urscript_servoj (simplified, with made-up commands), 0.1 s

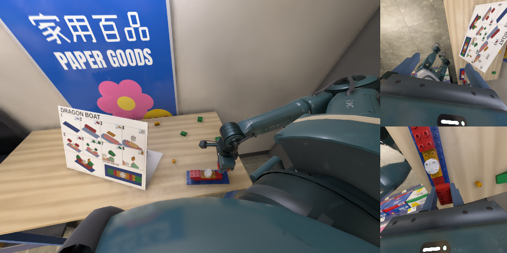R joints 87 81 -124 139 -120 68 7, 251 -298 77, 0 -1 -100, 84 -54 1, 31. L joints 152 50 -113 97 131 -112 87, 356 268 522, 0 1 -100, 65 -76 -1, 110. Torso joints 449. Base. Head -33 45. Camera 98 -44 580, 60 -39 -70, -54 -84 0
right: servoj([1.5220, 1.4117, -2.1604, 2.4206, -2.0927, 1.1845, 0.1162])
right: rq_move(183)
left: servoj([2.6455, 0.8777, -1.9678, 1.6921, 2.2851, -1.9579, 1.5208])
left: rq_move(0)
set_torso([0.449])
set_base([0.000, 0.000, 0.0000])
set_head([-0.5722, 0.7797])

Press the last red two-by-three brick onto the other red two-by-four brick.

right: servoj([1.4282, 1.3785, -2.1306, 2.4157, -2.1489, 1.1619, 0.1411])
right: rq_move(255)
left: servoj([2.6462, 0.8764, -1.9673, 1.6887, 2.2860, -1.9599, 1.5198])
set_torso([0.448])
set_base([0.000, 0.000, -0.0002])
set_head([-0.5705, 0.7794])
